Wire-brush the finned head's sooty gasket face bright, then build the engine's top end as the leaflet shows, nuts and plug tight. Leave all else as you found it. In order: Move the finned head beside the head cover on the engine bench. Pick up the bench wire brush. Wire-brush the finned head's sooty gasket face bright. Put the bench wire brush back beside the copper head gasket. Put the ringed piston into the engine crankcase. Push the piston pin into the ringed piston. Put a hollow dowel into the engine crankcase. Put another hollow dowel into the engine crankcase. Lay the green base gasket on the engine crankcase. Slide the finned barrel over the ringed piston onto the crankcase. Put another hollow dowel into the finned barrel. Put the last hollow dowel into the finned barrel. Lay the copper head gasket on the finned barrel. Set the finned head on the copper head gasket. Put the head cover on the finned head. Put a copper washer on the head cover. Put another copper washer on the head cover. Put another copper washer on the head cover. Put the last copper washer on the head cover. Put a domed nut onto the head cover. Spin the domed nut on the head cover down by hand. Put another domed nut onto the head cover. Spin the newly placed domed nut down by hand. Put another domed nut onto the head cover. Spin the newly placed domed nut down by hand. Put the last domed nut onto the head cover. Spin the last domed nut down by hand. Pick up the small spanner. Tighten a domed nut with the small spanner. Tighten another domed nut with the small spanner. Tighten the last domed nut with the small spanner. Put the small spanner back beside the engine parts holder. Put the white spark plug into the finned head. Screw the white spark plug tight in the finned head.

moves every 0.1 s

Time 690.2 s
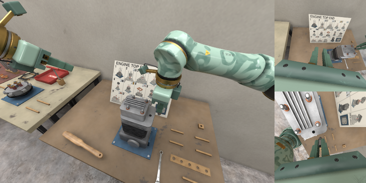C541 R521576312501600500542500591008e589533300 L442540330540570558582500443016e368534259 E500541

R481491497500494500500
R487493498500496500500
R492495499
R495497499500499501500
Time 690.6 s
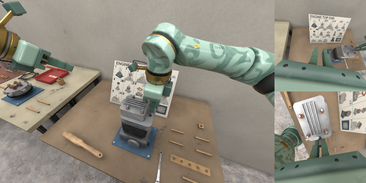C541 R513572311501600500535500594008e583530302 L442540330540570558582500443016e368534259 E500541

hold
R499499500500499500500
hold
hold
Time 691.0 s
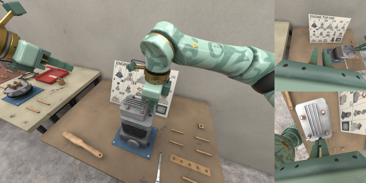C541 R512572311500600500534500594008e582530302 L442540330540570558582500443016e368534259 E500541

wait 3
R500500499
R500502499
R499504498
R499504498
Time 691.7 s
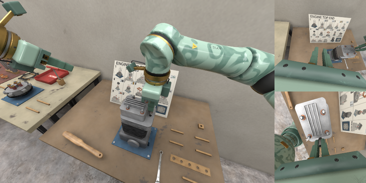C541 R512573311500600500534500594008e582531303 L442540330540570558582500443016e368534259 E500541

R499504499
R500503500
R500503499
R500503499
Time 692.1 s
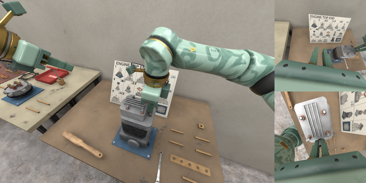C541 R512575311500600500534500594008e582532303 L442540330540570558582500443016e368534259 E500541

R500503499
R500502500
R501502500
R501504500
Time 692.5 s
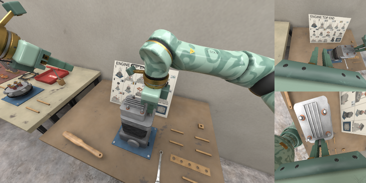C541 R512575311500600500534500594008e582532303 L442540330540570558582500443016e368534259 E500541

R500499500
hold
hold
hold
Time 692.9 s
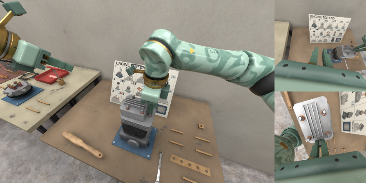C541 R512575311500600500534500594008e582532303 L442540330540570558582500443016e368534259 E500541

hold
R500500499
R501500499
R501500500
hold
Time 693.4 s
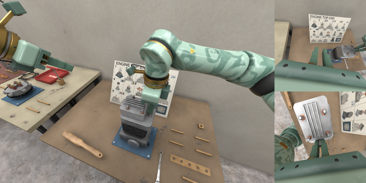C541 R512575311500600500534500594008e582532303 L442540330540570558582500443016e368534259 E500541

R500501500
R499501500
R499501499
hold
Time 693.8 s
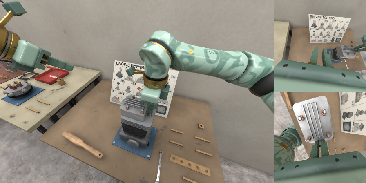C541 R512576311500600500534500594008e582533303 L442540330540570558582500443016e368534259 E500541

R500501498
R500501498
R500501498
R501501498
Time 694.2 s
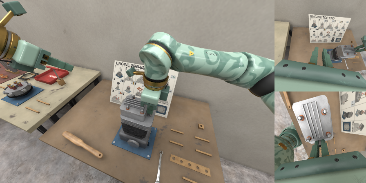C541 R512577311500600501534499594008e582533303 L442540330540570558582500443016e368534259 E500541

hold
R501500497
R501501498
R501501499
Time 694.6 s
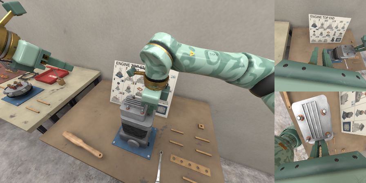C541 R512577311500600500534500594008e583533303 L442540330540570558582500443016e368534259 E500541

hold
R500501500
hold
R499501500
R498501499
R498501498
R498500497
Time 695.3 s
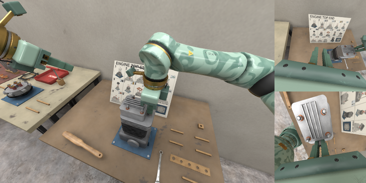C541 R512577311500600500534500594008e582533303 L442540330540570558582500443016e367534259 E500541

R499500496
hold
R500500496
R501500496
R502501497
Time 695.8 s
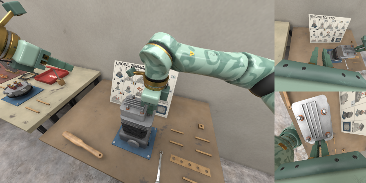C541 R512577311500600501534499594008e583533302 L442540330540570558582500443016e368534259 E500541

R502500498
hold
R500501498
hold
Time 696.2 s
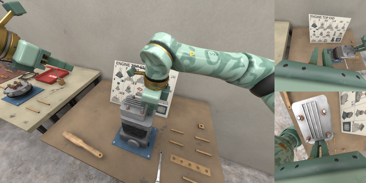C541 R512577311500600501534499594008e583533303 L442540330540570558582500443016e368534259 E500541

hold
R500501498
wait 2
R500500498
R500499498
R500498498
R500497498
hold
R500499499500500500500
hold
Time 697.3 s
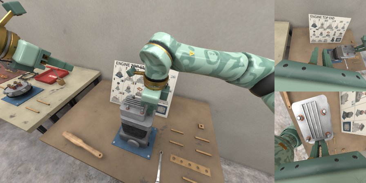C541 R512577311500600500534500594008e582533302 L442540330540570558582500443016e368534259 E500541

R500499499
hold
hold
hold
R500500499500500500515
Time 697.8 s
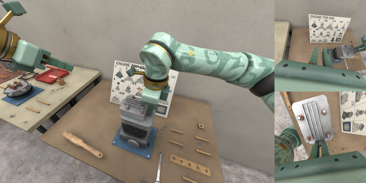C541 R512577311500600500534500594010e582533303 L442540330540570558582500443016e368534259 E500541

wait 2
R500499499
hold
R508499496
R518500493500500500503
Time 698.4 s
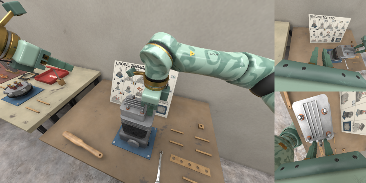C541 R513577310500600500534500594023e584533302 L442540330540570558582500443016e368534259 E500541

R519504496
R511509502
R502509505
R498504503
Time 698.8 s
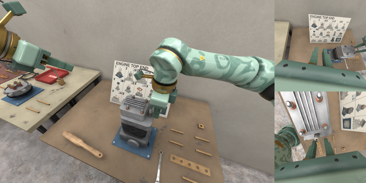C541 R518579311500600500534500594026e588535301 L442540330540570558582500443016e368534259 E500541

hold
hold
R493500502
R484500505
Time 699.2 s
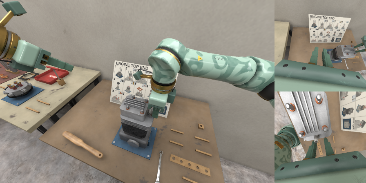C541 R516580311500600500534500594026e587535301 L442540330540570558582500443016e368534259 E500541

R486500501
R498499494
R509499493500500501500
R514500498
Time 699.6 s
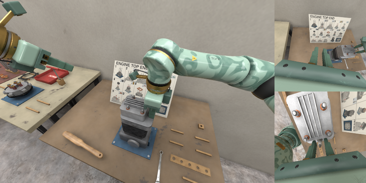C541 R514580310500600500534500594026e586535302 L442540330540570558582500443016e368534259 E500541

R504500504
R489500507
R487499502
R498499494
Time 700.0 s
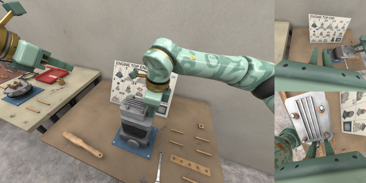C541 R513580312500600500534500594026e584534302 L442540330540570558582500443016e368534259 E500541

R509500493
R514500498
R504500504
R489499507
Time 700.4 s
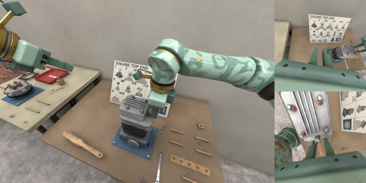C541 R516580311499600500534500594026e587535301 L442540330540570558582500443016e367534259 E500541

R487499502
R496499495
R508500493
R514500498
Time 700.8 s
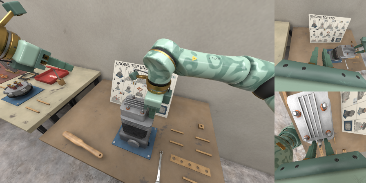C541 R515580310500600500534500594026e586534302 L442540330540570558582500443016e368534259 E500541

R504500504
R489500507e489502504
R488499502e486503505
R497499495
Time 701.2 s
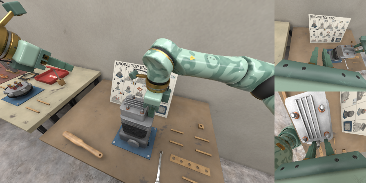C541 R513580312500600500534500594026e584535302 L442540330540570559582500443016e368534259 E500541

R508500494
R514499498
R504499503
R489500506
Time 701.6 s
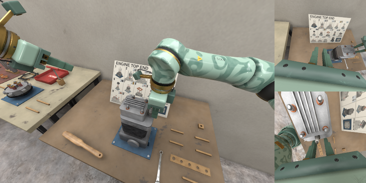C541 R516579311499600500534500594026e587535301 L442540330540570558582500443016e367534259 E500541

R487500502
R497500495
R509499493
R514499498
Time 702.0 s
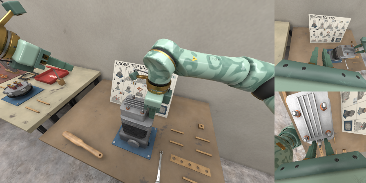C541 R515580310500600500534500594026e586535302 L442540330540570558582500443016e368534259 E500541

R504499504
R489500507
R487500502
R497500495
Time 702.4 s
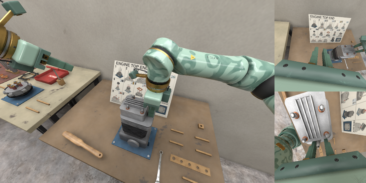C541 R513580312500600500534500594026e584535302 L442540330540570558582500443016e368534259 E500541

R508500493
R514499498
R504499504
R489500507
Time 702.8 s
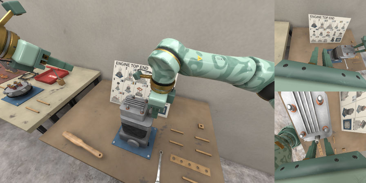C541 R516580311499600500534500594026e587535301 L442540330540570558582500443016e367534259 E500541

R487500502
R497500495
R508500494
R513500498
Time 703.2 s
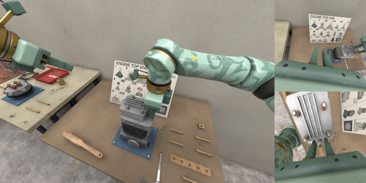C541 R515580310500600500534500594026e586535302 L442540330540570558582500443016e368534259 E500541

R504499504
R489500506
R488500502
R497500495
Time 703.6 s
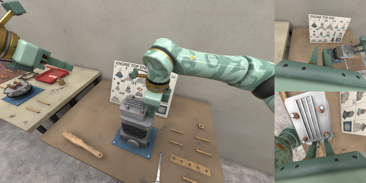C541 R513580312500600500534500594026e584534302 L442540330540570558582500443016e368534259 E500541

R509499493
R514499498
R504499504
R489500506
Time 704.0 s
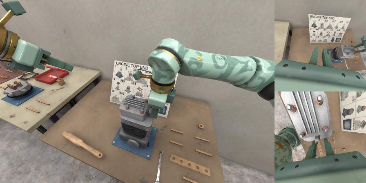C541 R517580311499600500534500594026e587534301 L442540330540570558582500443016e368534259 E500541

R487500501
R496500496
R508500494e506505498
R514499498
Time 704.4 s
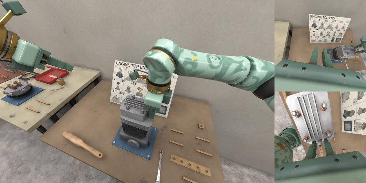C541 R515580310500600500534500594026e586535302 L442540330540570558582500443016e368534259 E500541

R504500504
R489499506
R488500501
R498500495
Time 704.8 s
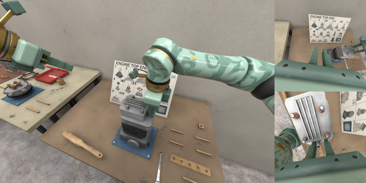C541 R513580312500600500534500594026e584535302 L442540330540570558582500443016e368534259 E500541

R509500493
R514499498
R510499501
R504499501
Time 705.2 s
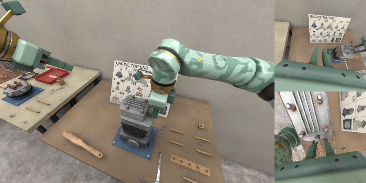C541 R517580311499600500534500594026e588535301 L442540330540570558582500443016e368534259 E500541

hold
hold
R491500503
R483500505
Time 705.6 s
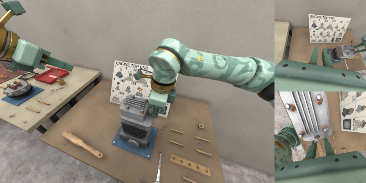C541 R516580311500600500534500594026e587535301 L442540330540570558582500443016e368534259 E500541

R488500499
R500500494
R511500495
R513499500
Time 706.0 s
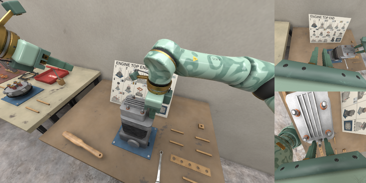C541 R515580310500600500534500594026e586535302 L442540330540570558582500443016e368534259 E500541

R500499505
R487500506
R489500500
R500500494
